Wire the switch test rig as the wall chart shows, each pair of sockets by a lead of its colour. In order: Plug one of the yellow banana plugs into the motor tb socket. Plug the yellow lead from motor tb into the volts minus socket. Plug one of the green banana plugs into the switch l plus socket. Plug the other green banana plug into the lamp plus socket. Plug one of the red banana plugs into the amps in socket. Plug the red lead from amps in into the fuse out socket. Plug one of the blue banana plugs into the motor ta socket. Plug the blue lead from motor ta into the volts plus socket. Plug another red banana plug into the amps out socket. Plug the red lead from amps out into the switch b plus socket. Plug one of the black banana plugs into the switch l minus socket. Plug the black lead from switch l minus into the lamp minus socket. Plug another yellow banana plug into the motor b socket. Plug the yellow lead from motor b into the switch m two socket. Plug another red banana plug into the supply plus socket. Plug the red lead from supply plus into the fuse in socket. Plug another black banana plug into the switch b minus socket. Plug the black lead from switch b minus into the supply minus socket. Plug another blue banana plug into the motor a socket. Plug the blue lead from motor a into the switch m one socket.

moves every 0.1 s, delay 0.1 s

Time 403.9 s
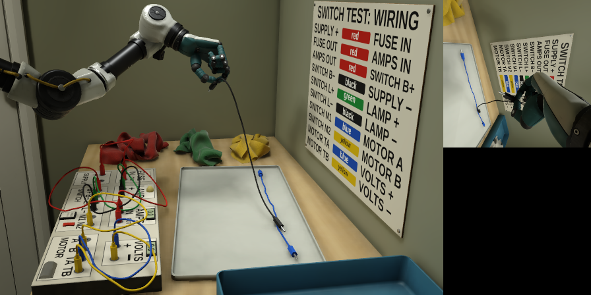C519 R497556534539570441587492548000t517537606i519552608m507544569r490541561l479540555e405559501

R492456537484491494500
R490458535484491494500
R486465526487492495500
R481476513490494496500t501505498i501494497
R474490495494496497500t501506497m500500499r500500499l500500499
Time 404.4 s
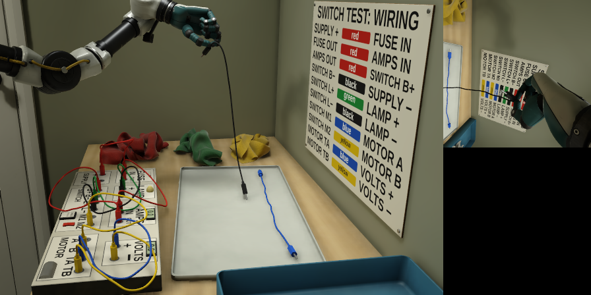C519 R493536550554550432579499562000t517537606i519552608m507544569r490541561l479540555e399550522

R468501481496498498500t502507497i502493496
R464509472
R462512468t502508496i501492495m500500498r499501499l500501499
R461513467t501509495i499492494r499501498
R460514466
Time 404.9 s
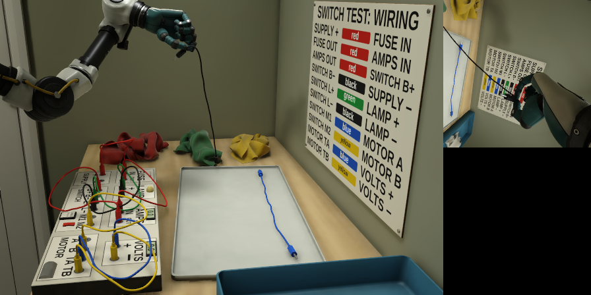C519 R477538539558545432577500564000t517538606i522551608m507544567r490542559l478541554e396564512

R462516467t502510495i500490494m500501498l500500499
R464519467
R468525468t503511494i502489493r500501498l501500498
R471531468t503512493m500500499l501501498
R474536469
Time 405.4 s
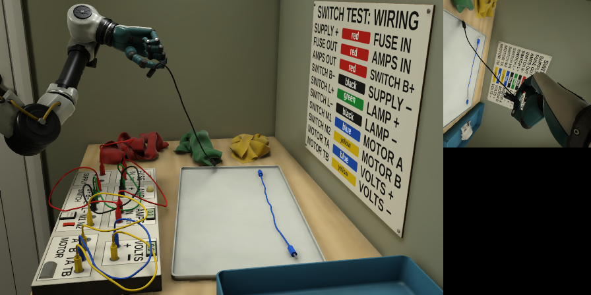C519 R460549523558545432577500564000t516538606i520551608m507545564r490543557l478541552e395576489

R476540470
R477542470
R478542471
R477543470
R477544471
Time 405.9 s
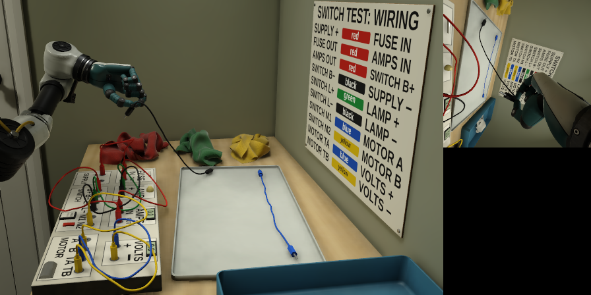C519 R449570508557545431577500564000t516538606i520551608m507545564r490543557l478542551e392577457

R477543472
R477543473
R479542480
R480541489
R482539499
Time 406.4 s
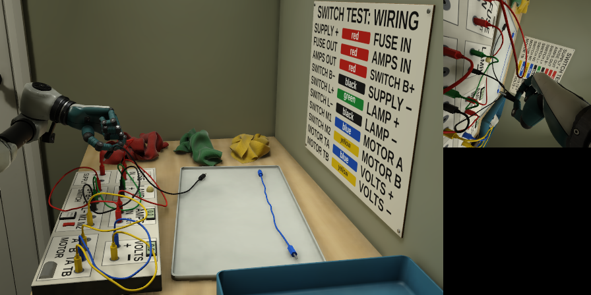C519 R438592495557545431577500564000t516538606i520551608m507545564r490543557l478542551e382575436

R485535506
R489526509
R493516507
R496507504
hold
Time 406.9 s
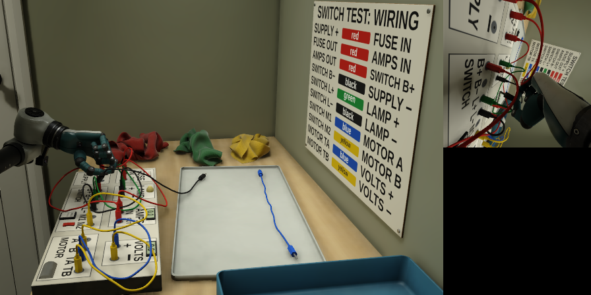C519 R432606497557545431577500563000t516538606i520551608m507545564r490543557l478542551e362589440

hold
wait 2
R500499501
R501500501
hold
hold
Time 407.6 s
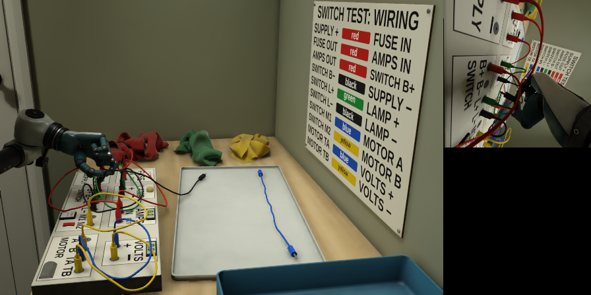C519 R432607497557545431577500564000t516538606i520551608m507545564r490543557l478542551e361589441

hold
R498504505496500496500
R496509508492500493500
R495512508491500493500
R496511507492499494500
R497510504
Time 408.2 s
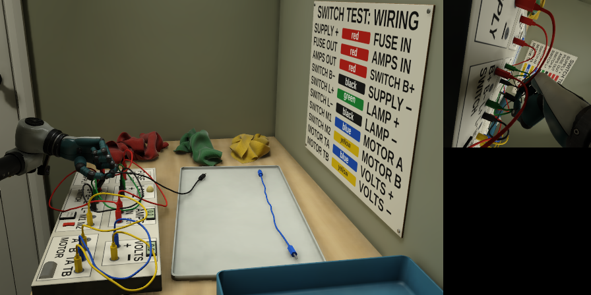C519 R432609499559536428577500563000t516538606i520551608m507545564r490543557l478542551e355593446

R498508502498500498500
R499505500
R500503500
R500502500
R499500500
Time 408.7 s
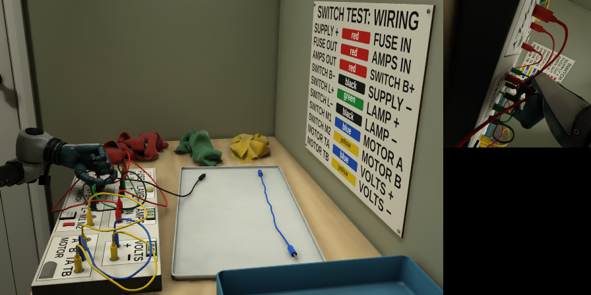C519 R431613500561531427577500564000t516538606i520551608m507545564r490543557l478542551e352595448

R497499501502500502500
R495498503504500504500
R494497504505500505500
R493498504506500505500
R492498504506500504500
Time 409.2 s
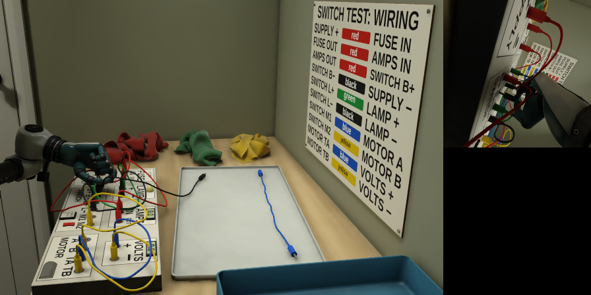C519 R430612500559536428577500564000t516538606i520551608m507545564r490543557l478542551e352594448

R492499504506500504500
R493500505505500505500
R493501505505500505500t504513493i502488492m500500499r500500499
R493501505505500505500
R493502504505500505500
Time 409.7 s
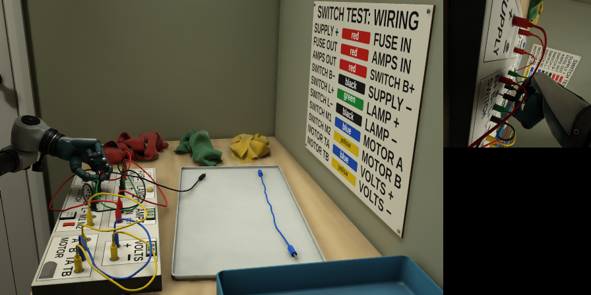C519 R427612502557547432577499564000t514538606i519552609m507545564r490543556l478542551e351594447

R495502503504500504500
hold
hold
hold
R499502501
R499500501
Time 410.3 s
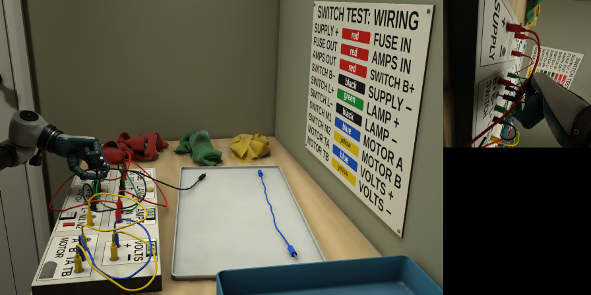C519 R426612503555553435577499564000t514538606i519552609m507545563r490543556l478542551e351594447

R499497501
R500493501500500500500
R500490501
R500490500
R500492500
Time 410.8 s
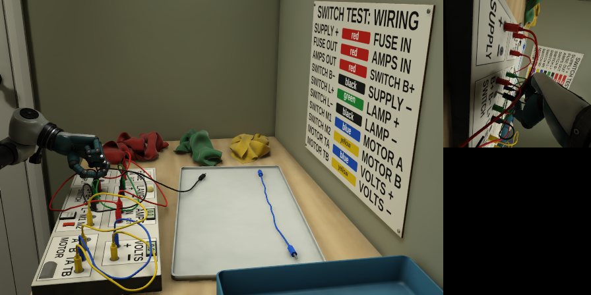C519 R426610503554553435577499564000t515538606i519551608m507545563r490543556l478542551e352594447

hold
R499497501
R499498501500500499500
hold
hold
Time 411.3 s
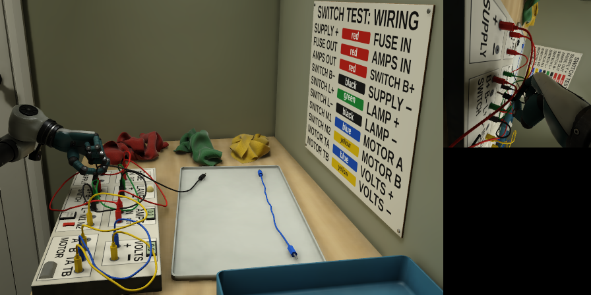C519 R426608503555553435577499564000t515538606i519551608m507545563r490543556l478542551e353594447

R504502496501500502500
R509505492503500504500
R510507491504500504500
R507507492503500504500
R503506496
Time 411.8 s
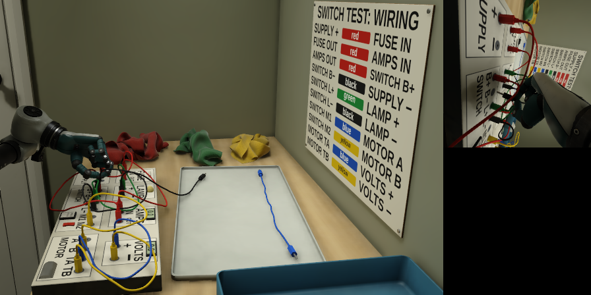C519 R429610500553557437577500564000t515538606i519551608m507545563r490543556l478542551e359590442

R501505499
R499505501
R499503501
R497501502500500499500
R496498504499500499500
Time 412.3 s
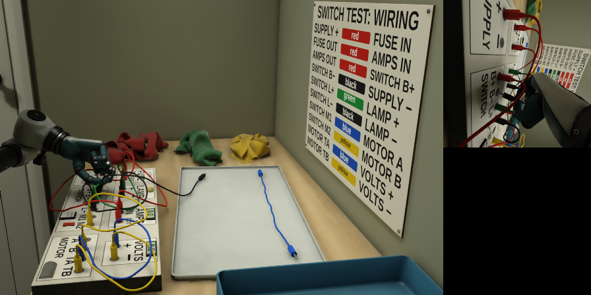C519 R430613499551559437577501564000t515538606i519551608m507545563r490543556l478542551e360589440

R494498505498500498500
R493498506498500498500
R493499506498500498500
R493500507498500499500
R493501506498500499500
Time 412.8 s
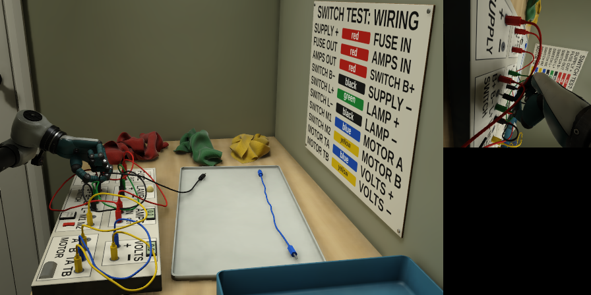C519 R428612501553556436577500564000t514538607i519552609m507545563r490543556l478542551e355592444

R494501506498500499500
R496501504
hold
hold
hold
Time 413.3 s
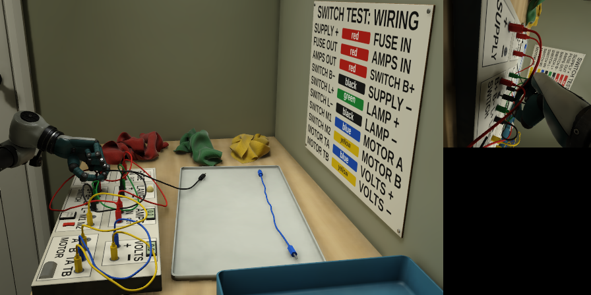C519 R426612503554553435577500564000t514538607i519552609m507545563r490543556l478542551e351594447

R498503500t505516491i503485489
R498506500t505516490i504484488
R498509499
R498509499t505516490
R498510499
R498511498
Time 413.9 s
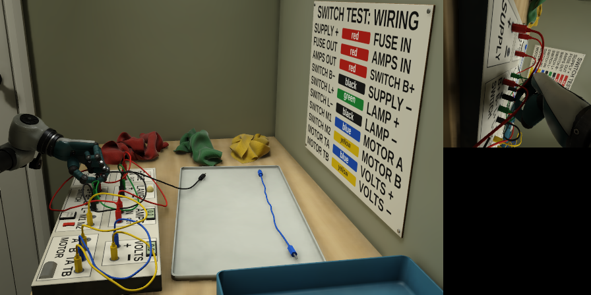C519 R425614503555553435577499564000t514539606i519551609m507545563r490543556l478542551e350594447

R498511498
R498510498499500501500
R498510499
hold
hold
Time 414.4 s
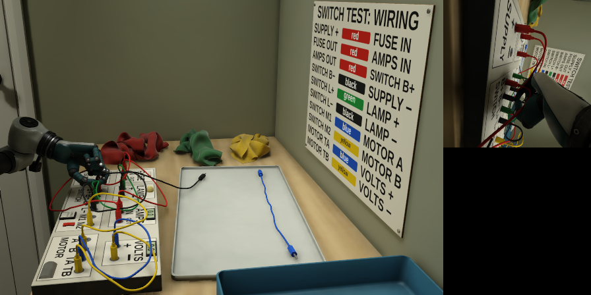C519 R425615503555553435577499564000t513539606i519552609m507545563r490543556l478542551e350594446

R500504499499500501500l499500500
R500499499t506510495i503490492m500500502r500499502l500499501
R500498500499500500500t505499499i500503497m500500504r500499504l500499503
R499497501t504491501i499512499m500498508r500497507l501497506
R494494506t503489502i498513500m500499509r500498507l501498507
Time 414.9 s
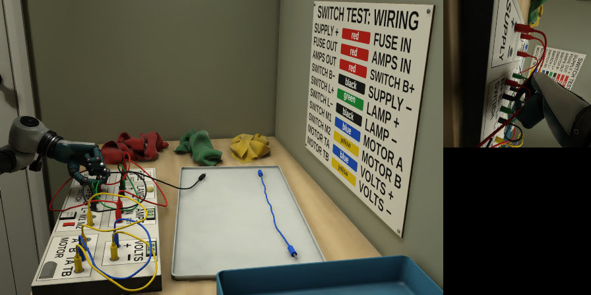C519 R426615503555553435577500564000t514539606i519553608m507545565r490542558l478541552e350594446

R490489511t502490502i499511501r500499505
R486481516t500497500i499504500
R485474519r500500502
R487464517501500500500i500499500
R492456513501501500500
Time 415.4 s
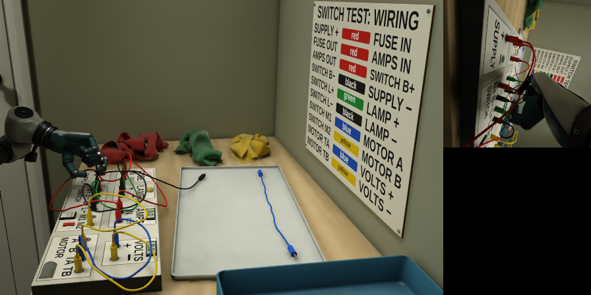C519 R421609508555552435577499564011t517528607i517566608m507543574r490540565l479539559e344598454

R501452511504503501500
R511453512507505502500
R521458514511507503500
R528463516513509504500
R533471518515511504500
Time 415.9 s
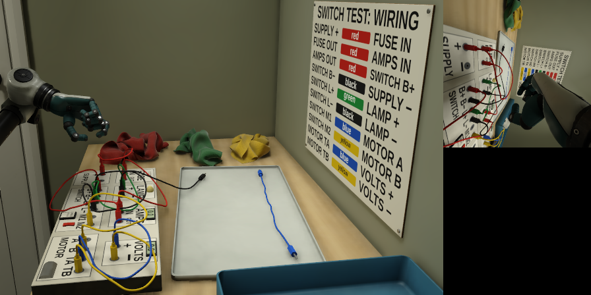C519 R423587514550560437580495559011t517529607i517565608m507543574r490540566l479539559e354599469

R537477520515511504500
R541485521515511504500
R543492522516511504500
R544496523516511504500
R545498524516510504500
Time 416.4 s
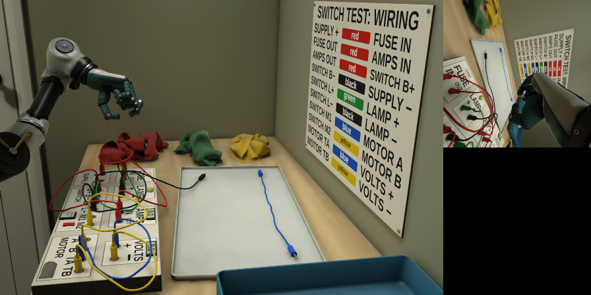C519 R442579525533578447591489541011t517529607i517565608m507543574r490540566l479539559e382588479

R545499524516510503500
R544501523516510503500
R542505522516510503500
R539511520516510504500
R535519518516510503500
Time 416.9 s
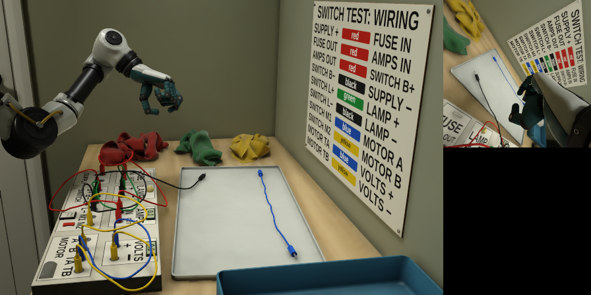C519 R464580537518592465597488520011t517529607i517565608m507543574r490540566l479539559e394577490

R532526516516510503500
R526533513516510503500
R521539510515510503500
R515545507513509502500
R510549504512509502500
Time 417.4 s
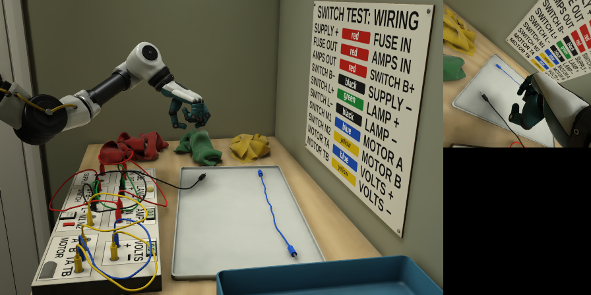C519 R480595545507599489600493499011t517529607i517565608m507543574r490540566l479539559e397572496

R507551502511509502500
R505548501511508502500
R503537501508506501500
R501524500505504501500
R499511500
